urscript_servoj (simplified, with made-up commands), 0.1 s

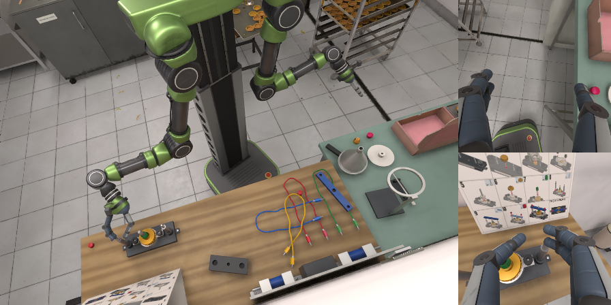R joints 95 11 94 65 -109 23, 235 -728 1028, 69 -52 -51, -54 -83 12, 27, tips 0 -23 145, 12 22 147, -12 22 146. L joints 72 -17 125 41 -77 79, 267 573 975, 17 55 -82, 95 -30 0, 126, tips 0 75 145, 12 -74 147, -12 -74 147. Torso joints 717. Base. Camera 740 -430 2047, -45 22 -87, 59 80 -10
right: servoj([1.6538, 0.1991, 1.6333, 1.1390, -1.9026, 0.4037])
right: rq_move(199)
right: set_thumb([0.000, -0.023, 0.145])
right: set_index([0.012, 0.022, 0.147])
right: set_middle([-0.012, 0.022, 0.146])
left: servoj([1.2626, -0.2956, 2.1777, 0.7206, -1.3425, 1.3763])
left: rq_move(0)
left: set_thumb([0.000, 0.075, 0.145])
left: set_index([0.012, -0.074, 0.147])
left: set_middle([-0.012, -0.074, 0.147])
set_torso([0.717])
set_base([0.000, 0.000, 0.0000])

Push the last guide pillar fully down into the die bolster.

right: servoj([1.6521, 0.2032, 1.6256, 1.1390, -1.8996, 0.4002])
right: rq_move(200)
